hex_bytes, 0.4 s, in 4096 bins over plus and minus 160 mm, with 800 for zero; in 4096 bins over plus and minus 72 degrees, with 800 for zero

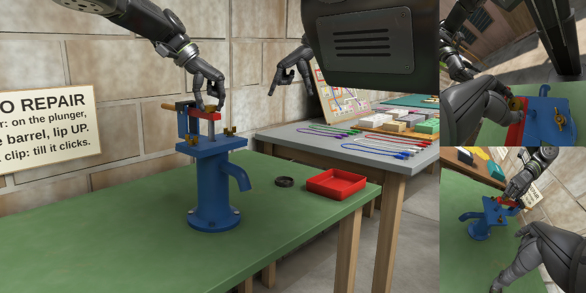R 176 101 859, 0 100 0, -99 0 13, 60, tips 12 -10 103, 13 88 104, 5 36 62, -8 34 55, -18 33 50. L -24 123 784, 1 100 0, -99 1 11, 13, tips 14 -22 104, 12 -57 105, 6 -37 53, -9 -36 47, -18 -35 43. Base. Camera 414, -1 27 96, 100 2 0

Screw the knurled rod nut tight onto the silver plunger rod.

80080080080080080023680080080084380D8007ED9479E6800800800800800800800800800800800800FF580080080080180D800800800800800800800800800800800800800
